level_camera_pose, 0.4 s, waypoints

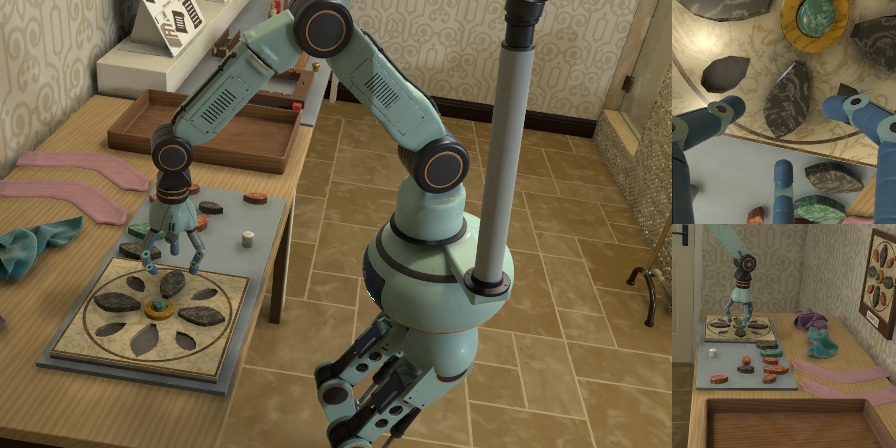R -227 834 1129, 1 100 -1, -94 2 35, 70, tips 0 -43 147, 37 21 146, -37 21 146. Base. Camera 921, 6 53 85, 99 -12 0
R443709532501600499406502535070t500500500i500500500m500500500 B500500500

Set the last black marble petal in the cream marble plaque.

R436709540501600499401501487070i500499500m499501500
